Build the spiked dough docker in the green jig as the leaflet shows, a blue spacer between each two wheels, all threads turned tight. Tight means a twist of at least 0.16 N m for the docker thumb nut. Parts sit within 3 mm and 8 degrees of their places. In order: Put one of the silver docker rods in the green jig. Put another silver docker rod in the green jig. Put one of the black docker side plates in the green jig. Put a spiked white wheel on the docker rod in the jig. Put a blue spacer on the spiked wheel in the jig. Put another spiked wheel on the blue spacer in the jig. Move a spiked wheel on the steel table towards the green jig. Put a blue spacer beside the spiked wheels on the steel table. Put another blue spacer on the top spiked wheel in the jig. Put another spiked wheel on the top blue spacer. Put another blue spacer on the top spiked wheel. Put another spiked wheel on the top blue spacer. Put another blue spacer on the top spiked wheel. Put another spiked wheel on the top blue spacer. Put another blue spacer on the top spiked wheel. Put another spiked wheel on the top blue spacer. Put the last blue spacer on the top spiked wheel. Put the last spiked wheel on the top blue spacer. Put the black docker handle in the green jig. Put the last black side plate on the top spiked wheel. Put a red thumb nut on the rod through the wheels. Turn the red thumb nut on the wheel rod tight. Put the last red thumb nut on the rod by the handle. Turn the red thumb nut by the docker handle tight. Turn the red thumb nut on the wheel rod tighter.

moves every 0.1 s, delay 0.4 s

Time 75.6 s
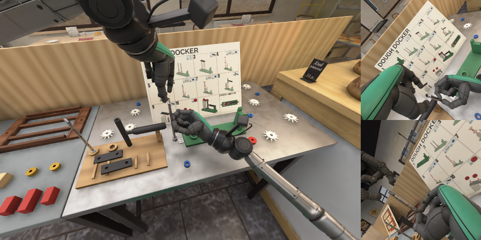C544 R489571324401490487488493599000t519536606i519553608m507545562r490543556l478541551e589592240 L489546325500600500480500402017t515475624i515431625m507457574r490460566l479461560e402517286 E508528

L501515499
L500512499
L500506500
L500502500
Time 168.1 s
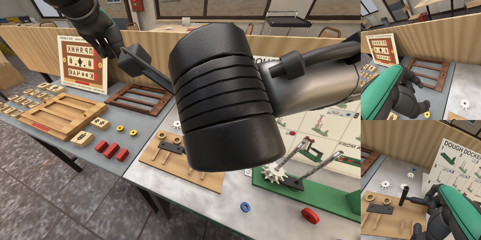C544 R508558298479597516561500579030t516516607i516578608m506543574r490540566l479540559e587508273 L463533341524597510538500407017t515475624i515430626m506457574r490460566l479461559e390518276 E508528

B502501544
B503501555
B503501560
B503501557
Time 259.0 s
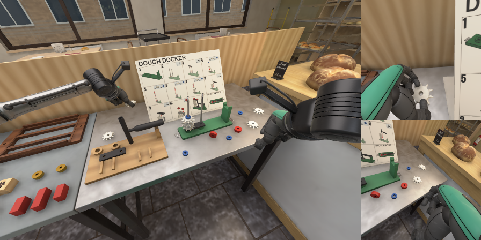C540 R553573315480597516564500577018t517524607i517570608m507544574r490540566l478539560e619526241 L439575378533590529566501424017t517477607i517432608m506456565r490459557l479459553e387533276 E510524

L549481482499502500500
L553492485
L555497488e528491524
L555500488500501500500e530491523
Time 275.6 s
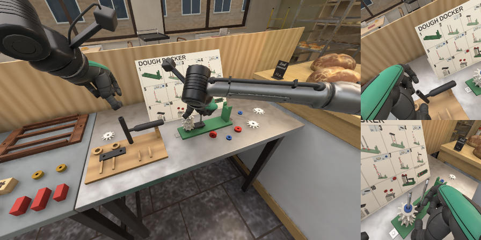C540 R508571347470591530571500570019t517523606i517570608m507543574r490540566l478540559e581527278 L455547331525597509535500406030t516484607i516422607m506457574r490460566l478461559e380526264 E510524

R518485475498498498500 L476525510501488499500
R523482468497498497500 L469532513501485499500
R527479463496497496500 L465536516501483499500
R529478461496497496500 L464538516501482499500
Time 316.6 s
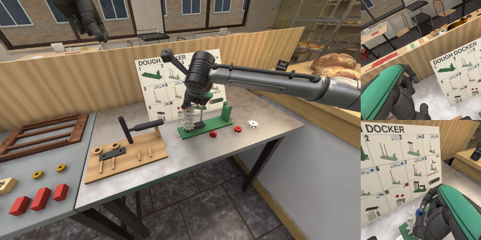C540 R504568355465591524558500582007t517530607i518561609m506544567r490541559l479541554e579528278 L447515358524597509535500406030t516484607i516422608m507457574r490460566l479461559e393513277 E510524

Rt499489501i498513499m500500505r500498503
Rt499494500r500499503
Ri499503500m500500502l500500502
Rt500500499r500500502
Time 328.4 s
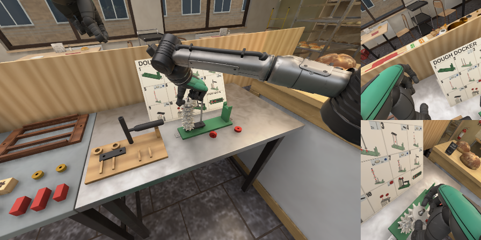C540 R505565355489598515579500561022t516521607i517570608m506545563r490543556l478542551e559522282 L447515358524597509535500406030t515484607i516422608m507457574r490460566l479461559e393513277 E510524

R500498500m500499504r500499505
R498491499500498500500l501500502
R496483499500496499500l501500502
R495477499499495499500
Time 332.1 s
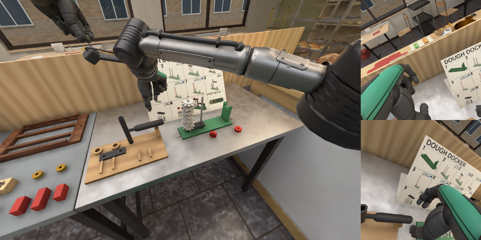C540 R470560347496600502496498600046t515514624i524575626m506575626r490540566l479539559e548520282 L434515360524597509535500406030t516484607i516422608m507457574r490460566l479461559e389515274 E510524

R488521497500492499500
R493524498
R496516498
R499505500500500500500
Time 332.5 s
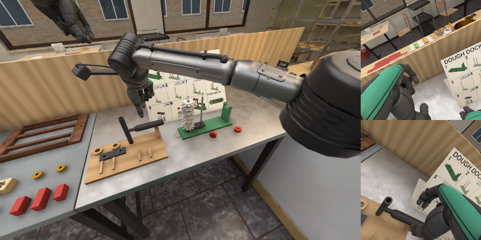C540 R461565345499600500470500596042t515518624i524575625m506575625r490540566l479539560e544525283 L434515360524597509535500406030t516484607i516422608m507457574r490460566l479461559e389515274 E510524

hold
hold
R500509501
R500517503
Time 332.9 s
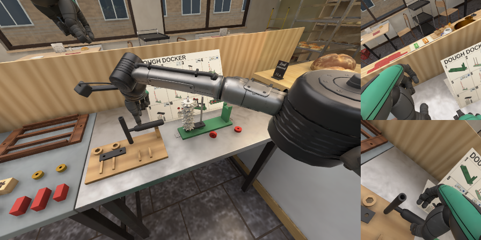C540 R458573345500600500466500594042t515518624i524575625m506575625r490540566l479539560e543528283 L434515360524597509535500406030t516484607i516422608m507457574r490460566l479461559e389515274 E510524

R500521502e501507500
R500520501
R501517500
R500513499
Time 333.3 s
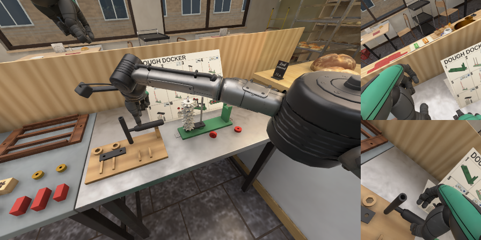C540 R458576345500600500466500594042t515518624i524575625m506575625r490540566l479539560e542530283 L434515360524597509535500406030t516484607i516422608m507457574r490460566l479461559e389515274 E510524

R500507500
hold
hold
hold
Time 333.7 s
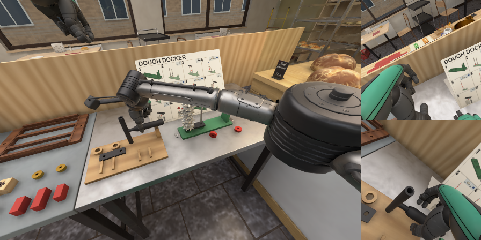C540 R458583346500600500466500594042t515518624i524575625m506575625r490540566l479539560e543533283 L434515360524597509535500406030t515484607i516422608m507457574r490460566l479461559e389515274 E510524

Rt500506500i500495500m500494500
Rt500511500i500489500m500489500
Rt500512500i500489500m500488500
Rt500511500i500488500m500488500
Rt500502500i500495500m500494500
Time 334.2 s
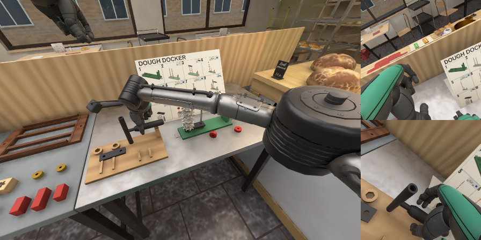C540 R458585346500600500466500594040t515519625i524574625m506574625r490540566l479539560e542533283 L434515360524597509535500406030t515484607i516422608m507457574r490460566l479461559e389515274 E510524

Rt500504498i499499499m500498498
R500500499500499500500t501515495i499497498m500495496r500500498l500500498
Rt502523492i499493497m500492495r500500497
Rt502523492i499490497m499490496r500500497l501500497
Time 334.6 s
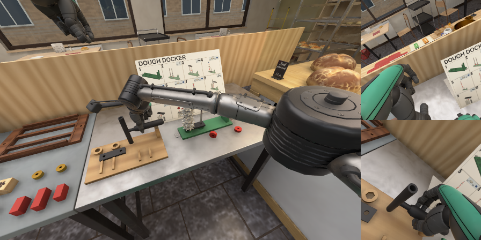C540 R458584346500600500466500594021t515527625i524562626m506563627r490540566l479539560e542533283 L434515360524597509535500406030t516484607i516422608m507457574r490460566l479461559e389515274 E510524

Ri498489497m499489496r500500497
Rt502521493r500500497l501500498
Rr500500497l500500498
Rr500500497l500500498
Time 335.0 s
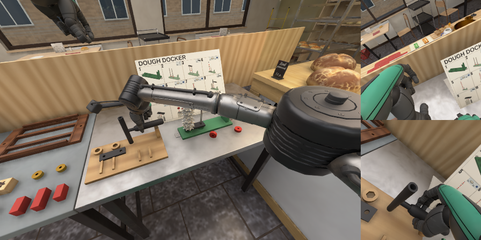C540 R458585346500600500465500594018t516530624i524563625m506563625r490540563l479540557e543533283 L434515360524597509535500406030t516484607i516422608m507457574r490460566l479461559e389515274 E510524

R501495500
R501486500r500501497l500501498
R500476500
R500469500
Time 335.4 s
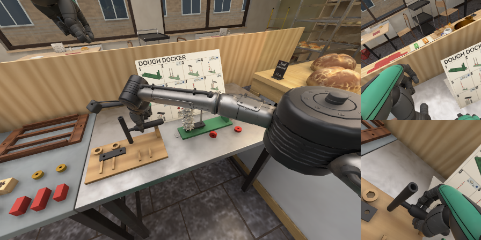C540 R458585346500600500465500594018t515530624i523563625m506563625r490540560l479540554e543533283 L434515360524597509535500406030t516484607i516422608m507457574r490460566l479461559e389515274 E510524

R502466501r500501499l500501498
R507467504e503482498
R515467511
R525466518r499501499
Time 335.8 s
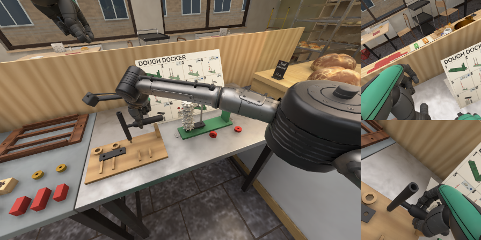C540 R458576346500600500465500594018t515530624i523563625m506563625r490541557l478541552e543530283 L434515360524597509535500406030t515484607i516422608m507457574r490460566l479461559e389515274 E510524

R531466522
R535465525e512481497
R535465525e508478496
R535463525501501500500
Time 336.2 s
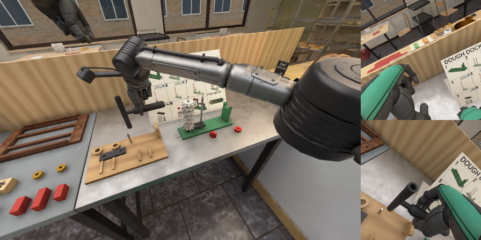C540 R464562350500600500465500594018t515530624i523563625m506563625r490542556l478541551e545523283 L434515360524597509535500406030t515484607i516422608m507457574r490460566l479461559e389515274 E510524

R536466522
R541470520
R547476516
R551483510
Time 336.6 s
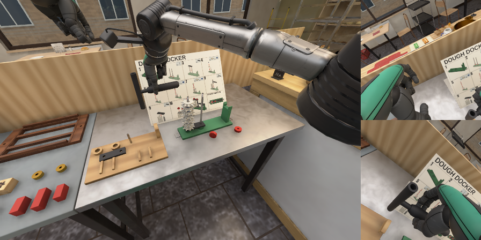C540 R479547360500600500466500594018t515530624i523563625m506563625r490542556l478542551e549516281 L434515360524597509535500406030t515484607i516422608m507457574r490460566l479461559e389515274 E510524

R553490505
R554496501
R554499498
R552500497
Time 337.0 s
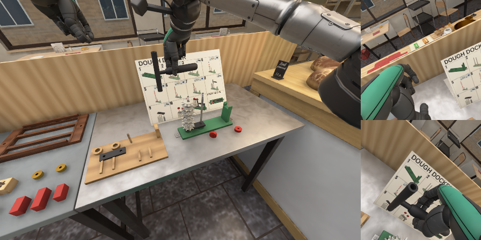C540 R498537367500600500466500594018t515530624i523563625m506563625r490542556l478542551e557514281 L434515360524597509535500406030t516484607i516422608m507457574r490460566l479461559e389515274 E510524

R542503498
R527508499
R514509499
hold
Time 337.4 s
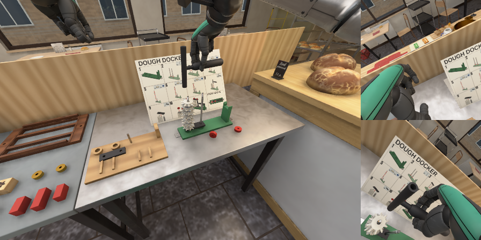C540 R521536367500600501466499594018t515530624i523563625m506563625r490542556l478542551e574516278 L434515360524597509535500406030t516484607i516422608m507457574r490460566l479461559e389515274 E510524

hold
Rt501521493r500501500
hold
hold
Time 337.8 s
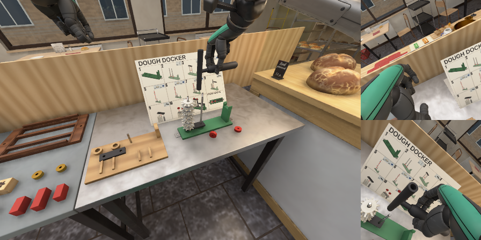C540 R529539367500600500466500594018t515530624i523563625m506563625r490542556l478542551e580519277 L434515360524597509535500406030t515484607i516422608m507457574r490460566l479461559e389515274 E510524

R500500500
R502500499
R504501498499500501500
R505501497
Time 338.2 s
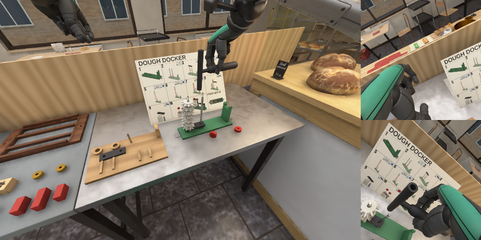C540 R529539367500600500466500594018t515530624i523563625m506563625r490543556l478542551e580519277 L434515360524597509535500406030t516484607i516422608m507457574r490460566l479461559e389515274 E510524

R506502497499500501500
R506502497e507499496
R505502497
R504501497499499500500
hold
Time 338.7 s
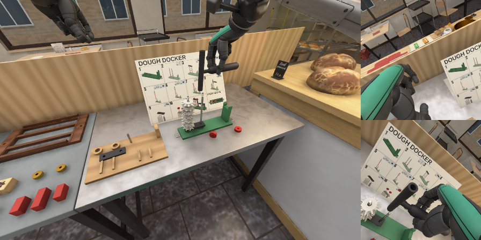C540 R530540366499600499466500594018t515530624i523563625m506563625r490543556l478542551e582520276 L434515360524597509535500406030t516484607i516422608m507457574r490460566l479461559e389515274 E510524

hold
R500502500
R500504500
R501505500
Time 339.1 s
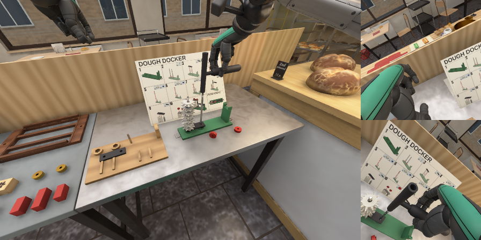C540 R532541365499600498465501594018t515530624i523563625m506563625r490543556l478542551e583520275 L434515360524597509535500406030t516484607i516422608m507457574r490460566l479461559e389516274 E510524

R500505499
R500505499
R500504499
hold
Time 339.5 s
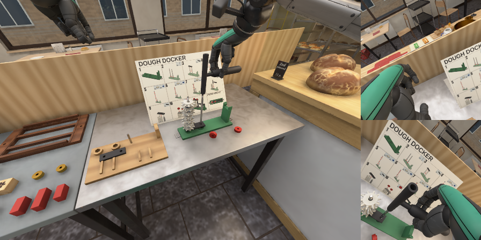C540 R532543365499600498465502594018t515530624i523563625m506563625r490543556l478542551e584521275 L434515360524597509535500406030t516484607i516422608m507457574r490460566l479461559e389515274 E510524

hold
hold
hold
R500511500
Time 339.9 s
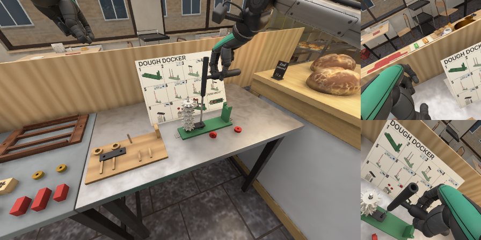C540 R532545365499600498465502594018t515530624i523563625m506563625r490543556l478542551e584522275 L434515360524597509535500406030t515484607i516422608m507457574r490460566l479461559e389515274 E510524

R500524500
R500536500
R500540500500500501500
R500543499e509517497
R500543499
